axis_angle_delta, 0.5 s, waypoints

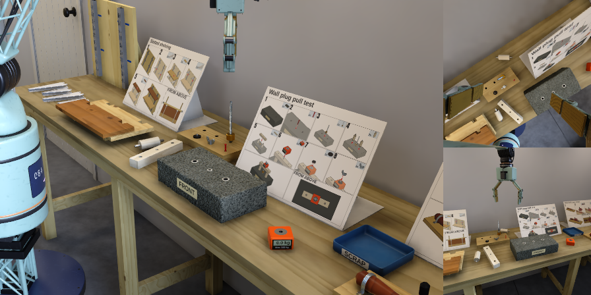R 787 -10 328, 0 0 -100, 0 -100 0, 176. Base. Camera 839 -1688 766, -4 92 -39, 100 5 1

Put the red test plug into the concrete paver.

position: 0.0 0.0 0.0; rotation: -0.96 0.29 0.02 0.2
base: -0.9 1.1 -1.0
